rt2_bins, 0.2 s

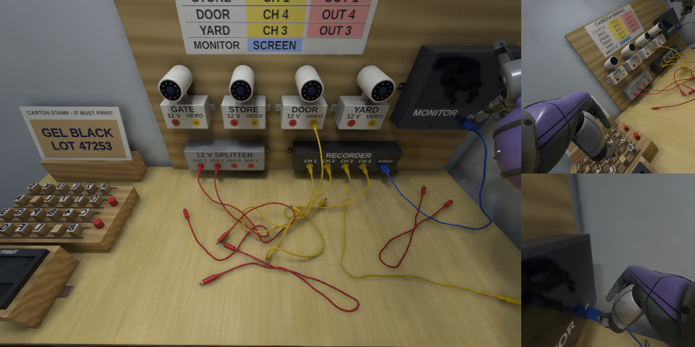R 641 -533 264, 59 -10 -80, 0 -99 12, 12, tips 18 30 123, 15 71 126, 7 43 67, -10 41 60. L 381 460 222, 35 -14 -93, -86 35 -38, 17, tips 15 -24 124, 16 -69 125, 6 -43 74, -10 -40 66. Base. Head 0 43. Camera 178 0 513, 74 0 -68, 0 -100 0

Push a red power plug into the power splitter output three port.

0 108 129 145 128 128 128 212 127 127 128 128 127 128 128 128 129 128 128 130 128 128 128 128 128 128 210 128 128 128 128 128 128 128 128 128 128 128 128 128 128 128 128 128
